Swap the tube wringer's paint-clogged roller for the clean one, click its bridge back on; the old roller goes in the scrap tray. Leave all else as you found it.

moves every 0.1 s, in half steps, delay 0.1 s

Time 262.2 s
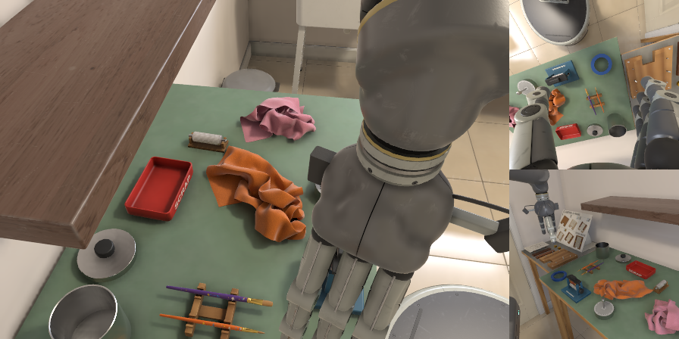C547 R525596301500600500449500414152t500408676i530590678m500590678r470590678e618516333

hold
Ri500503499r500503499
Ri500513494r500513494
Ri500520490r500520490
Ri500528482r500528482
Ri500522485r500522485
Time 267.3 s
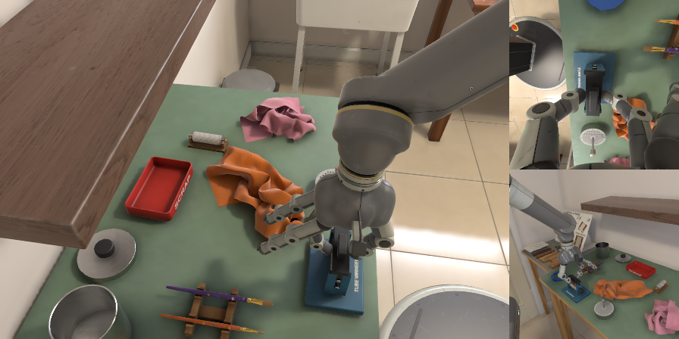C547 R534645341500600500401500517026t500474676i530625657m500523678r470624657e614518339

Rt500521491i500493506m500465484r500493506
R500500500t500528487i500493506m500458477r500493506
Ri500492506r500492506
R500490500t500527488i500492506m500459478r500492506
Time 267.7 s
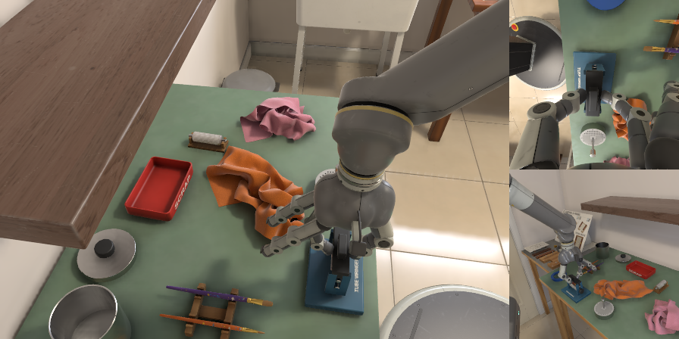C547 R534645341500600500401500517021t500476675i530618662m500520677r470618662e614518339

R500478500i500492506r500492506
R500468500i500492505r500492505
R500468500i500492505r500492505
R500478500i500492505r500492505
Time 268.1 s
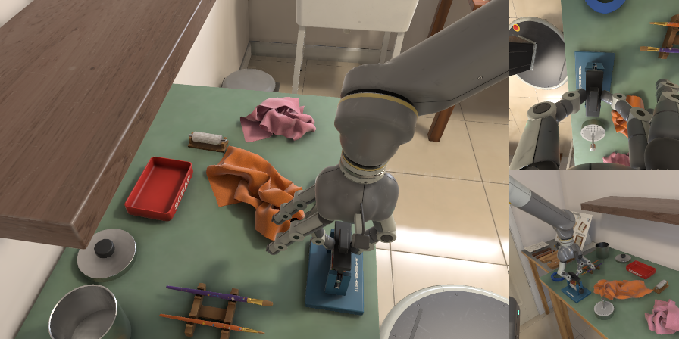C547 R534640341500600500401500517021t500476675i530609669m500520677r470608669e616517339

R500490500i500492505r500492505
Rr500492504
hold
hold
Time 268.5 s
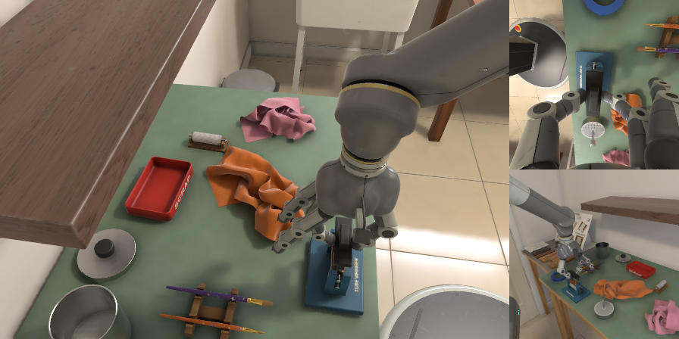C547 R534638341500600500401500517021t500476675i530600674m500520677r470599675e618517339

R493494500500502500500t500525489m500462480r500497501
R483484500500504500500t500523490m500464482
R463488500500512500500t500522491m500465484
R443502500502520501500t500521491m500466484
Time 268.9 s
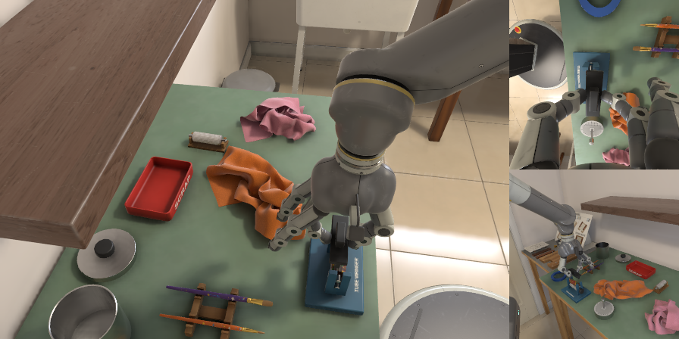C547 R531636341500600500402500520021t500476675i530600675m500520677r470595676e617517339

R424524499502524501500t500521492m500467485
R415542497500528503500t500520492m500468485
R417558499500528503500
R424568499500524503500
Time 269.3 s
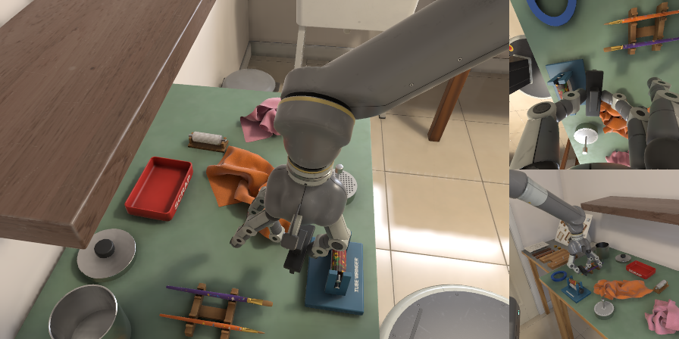C547 R514643341499600500408499539021t500476675i530600675m500520678r470595676e602522340

R443570500502518504500
R468566499502512504500
R488552499
R497538500t500519492m500469486
